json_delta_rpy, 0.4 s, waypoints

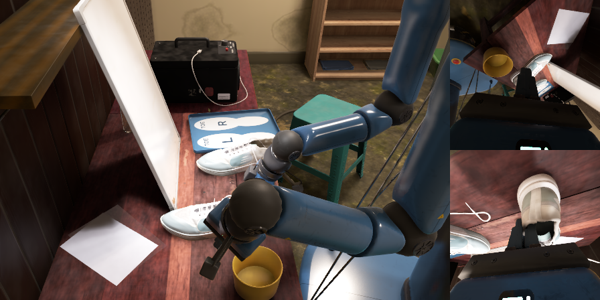R 425 -8 58, 41 6 -91, -12 99 1, 8. L 416 286 231, 31 -38 -87, 82 -35 44, 0. Base. Camera 293 772 825, 19 -78 -60, -97 -25 1

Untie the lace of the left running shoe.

{"right": {"position": {"x": -7.9, "y": 5.1, "z": 1.7}, "rotation": {"roll": 0.1, "pitch": 0.0, "yaw": 0.1}, "grip": 0.00}, "left": {"position": {"x": -8.2, "y": 4.9, "z": 2.7}, "rotation": {"roll": 0.5, "pitch": -1.0, "yaw": 0.5}}, "base": {"forward": 0.1, "left": 0.0, "turn_left": 0.0}}
